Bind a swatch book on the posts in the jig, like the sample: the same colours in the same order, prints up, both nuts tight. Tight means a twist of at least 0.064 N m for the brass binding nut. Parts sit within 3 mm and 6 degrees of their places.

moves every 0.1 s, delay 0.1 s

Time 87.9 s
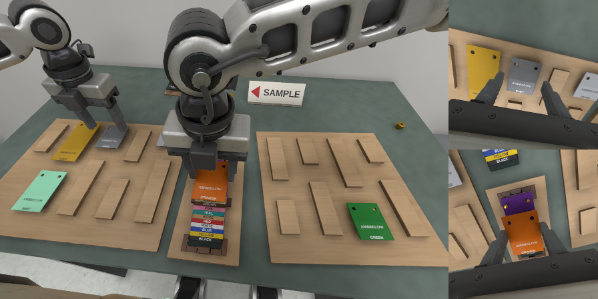C552 R493579293500600500599500489057e562506294 L429585330500600500599500489066e380536277 E506552

R501500509
R501500516
R502501515
R501501510
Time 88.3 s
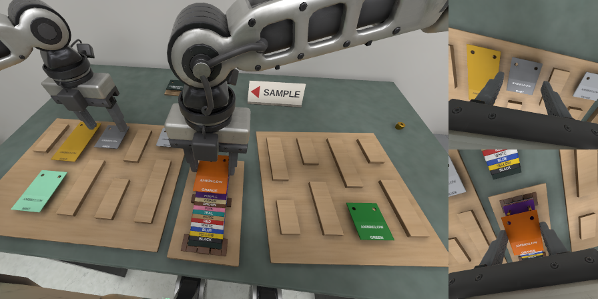C552 R493579297500600500599500489057e563507294 L429585330500600500599500489066e380536277 E506552

R500503505
R500505501 L500502500
R500508500 L501509500
R500510499 L501515499
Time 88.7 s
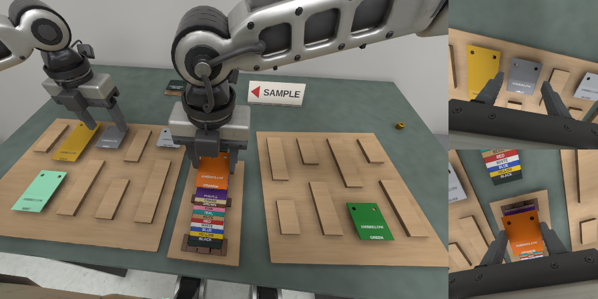C552 R493581299500600500599500489057e563508295 L429586330500600500599500489066e380536277 E506552

R500512499 L501514500
R500512500 L500510500
R500508500 L500506500
R500504500 L500503500
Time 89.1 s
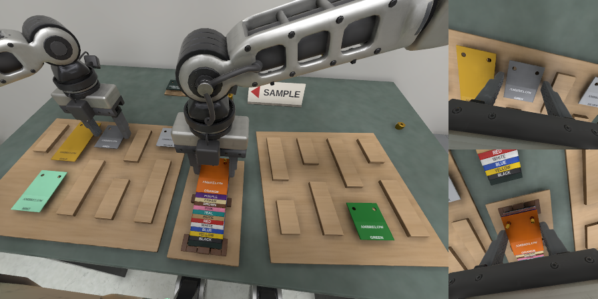C552 R493586299501600500599499489057e562510296 L429592330500600500599500489066e380538277 E506552

hold
L500500500500499500500
R500500500500500500510 L500500500500499500488
R500500500500500500509
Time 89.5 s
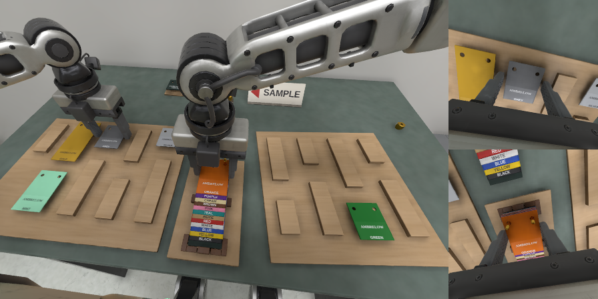C552 R493586299501600500599499489057e562511296 L429592330500600500600500490066e380538277 E506552

hold
hold
R500499500 L500498500500500500495
R500493500 L500492500
R502486500 L501484500
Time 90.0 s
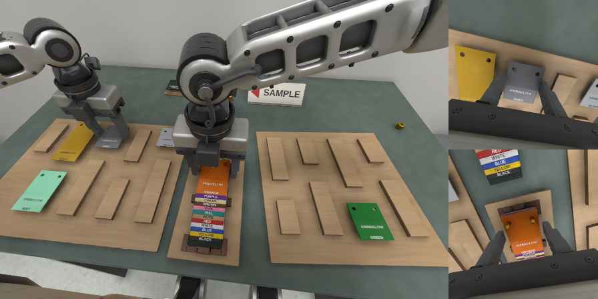C552 R493586299501600500599499489066e562511296 L429592330500600500600500490057e380538277 E506552

R512481496499500501500 L505472497
R524479492498499501500 L512464493e502488505
R537486489497499500500 L526472485e505490509
R545495487496499500500 L538485478500501500500
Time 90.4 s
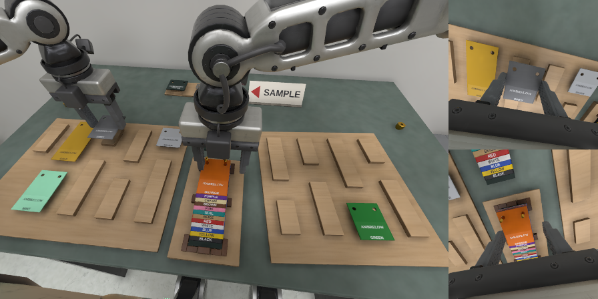C552 R499579297500600499599500490066e569507294 L432581329500600500600500490057e381535278 E506552

R548500486496498500500e547500481 L543495475
R548500485496498500500 L545498475
R548500485496499500500 L545500474
R548501485496499499500 L545500474
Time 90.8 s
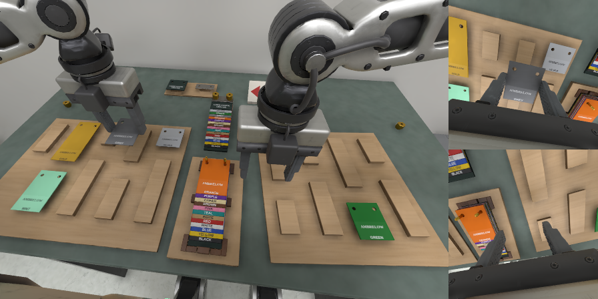C552 R519577291499600493600500492066e589507285 L449577318500600500599500490057e386534286 E506552

R548501485496498499500 L545501474e527499526
R548502485496498500500 L545501474
R548505485496498500500e537512459 L545500474
R547509486496498500500e533513457 L544501475
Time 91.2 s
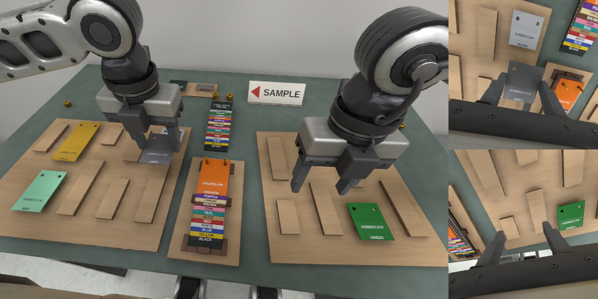C552 R543578283499599487600500495066e613513265 L472577305500600500599500489057e403535301 E506552

R543512487496499500500 L542503476
R539515488496499499500 L539505477500501500500
R529513491497499499500 L530505483
R517508495 L518503490
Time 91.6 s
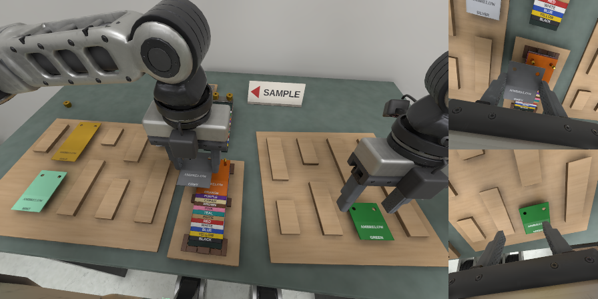C552 R561584277499598481600500497066e622520249 L489578295499600500599501488057e421535309 E506552

R507504498 L508502496
L502501499
hold
hold
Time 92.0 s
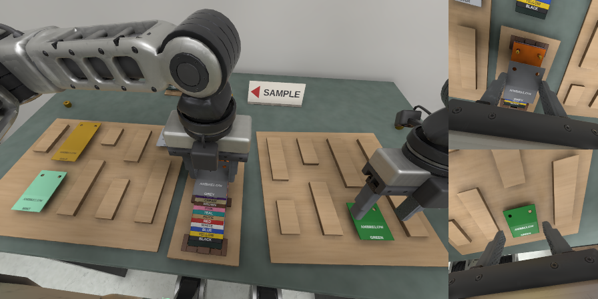C552 R564585276499598480600500497066e623521247 L493579293500600500599500489057e424536309 E506552

L501500508499500500500
L501500516
L501501516
R500501500 L501502510
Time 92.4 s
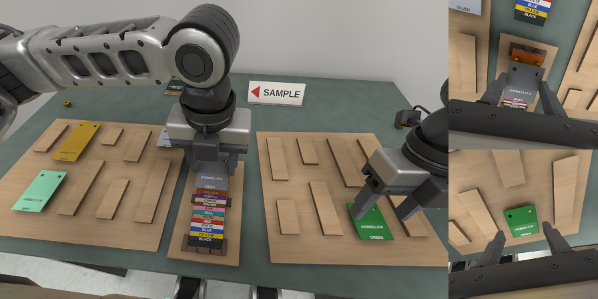C552 R564585276499598480600500497066e623521247 L493579297500600499599500489057e423536309 E506552

R500508500 L500504505
R500515500499499500500 L500506502
R500514500 L500512500
R500510500 L500516500
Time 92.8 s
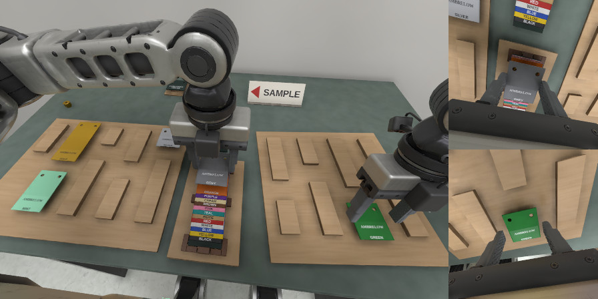C552 R564589277500598480600500498066e623522248 L493581299500600499599500489057e423537309 E506552

R500506500 L500512499
L500506500
hold
hold
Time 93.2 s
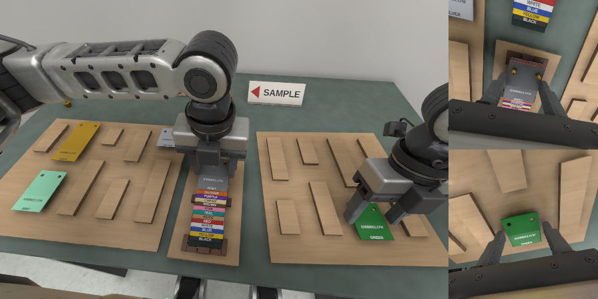C552 R564591277500598480600500498066e623523249 L493586299500600500599500489057e422539309 E506552

R500500500500500500488 L500500500500500500510
L500500500500500500509
hold
hold
R500499500 L500499500
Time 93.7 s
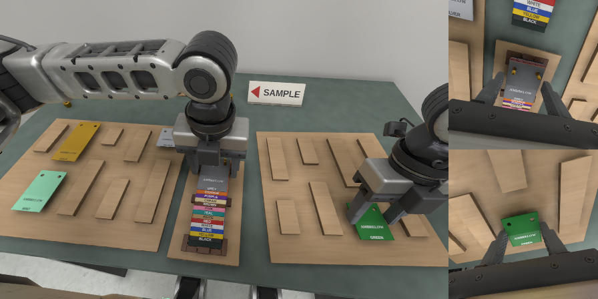C552 R564591277500598480600500498057e623523249 L493586299500600500599500489066e422540308 E506552

R500493500500500500495 L500494500
R499484500 L498487501
R494472501 L491480507
R487465503e495483509 L481478514
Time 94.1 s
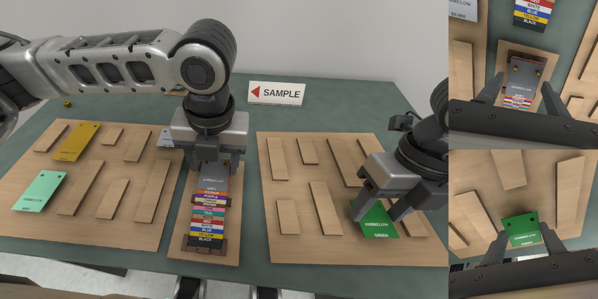C552 R563586277500598480600500498057e623522248 L492582300500600500599500488066e422538309 E506552

R472472507500501500500e486478526 L471485521
R458485510500502500500e476480542 L463493526
R451494511500502500500e468482548 L461496529
R449499512e463486547 L461497529
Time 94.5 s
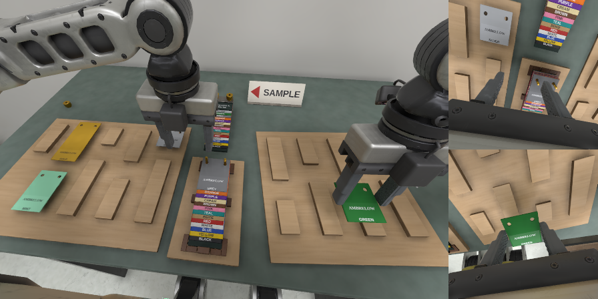C552 R550576280500598480600499496057e617514259 L479576309500600499599500489066e410535304 E506552

R449500512500502501500e460489543 L461497528
R450500512500502501500 L461497528
R450500512500502501500 L463496527
R450501512500502501500 L467497524
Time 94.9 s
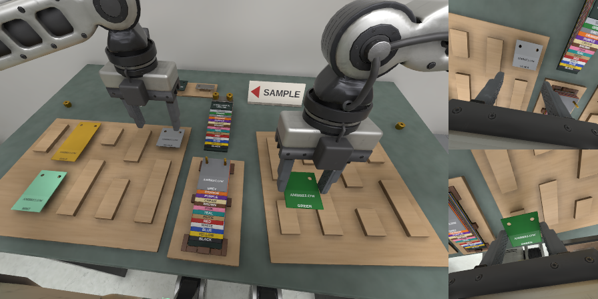C552 R527576285499598480600499493057e599509279 L462574322500600499599500489066e398534297 E506552

R449501511500502501500e453497526 L476498518501500500500
R450502511501502500500e453496521 L485499511
R452504511501502500500e455500517 L493499505
R456505511
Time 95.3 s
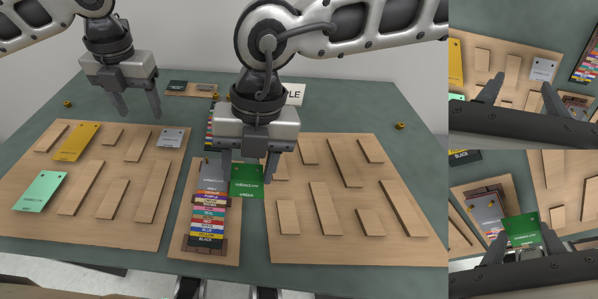C552 R503577291499598480599499490057e573508293 L453574329500600500599500488066e392533292 E506552

R468504508500501501500
R480503505
R491502503
hold
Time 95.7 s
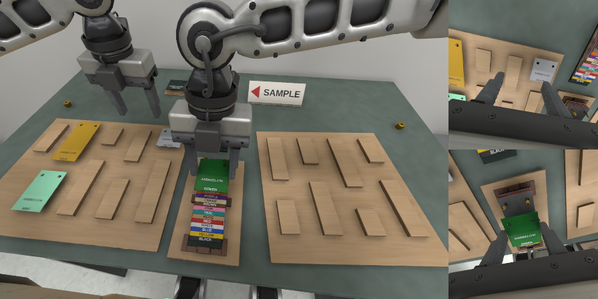C552 R493578293498598480599500489057e564510295 L452573329500600500599500489066e392533292 E506552

hold
hold
hold
R502500507
R503500514
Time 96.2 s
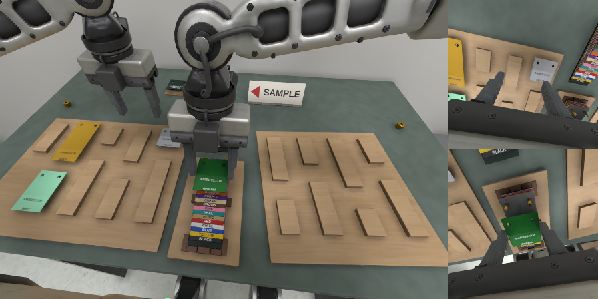C552 R493578294498598480599500489057e564510295 L453574329500600500599500489066e392533292 E506552

R502501514
R501501509
R501503504
R500505501
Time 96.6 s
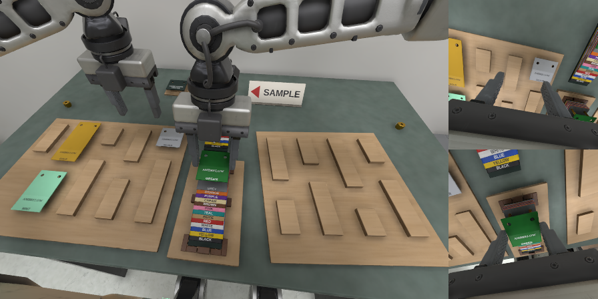C552 R494579299498598480599500489057e564512296 L453574329500600500599500489066e392533292 E506552

R500511500
R500516500
R500513500
R500506500500500500510
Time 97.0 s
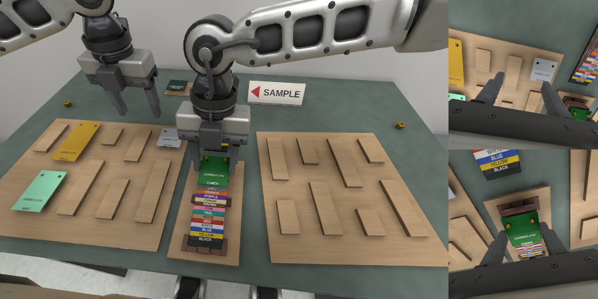C552 R494584299498598480599500489057e564514296 L453574329500600500599500489066e392533292 E506552

R500501500500500500508
R500499500 L501501500
R500492500 L505505499
R503485501 L512511498
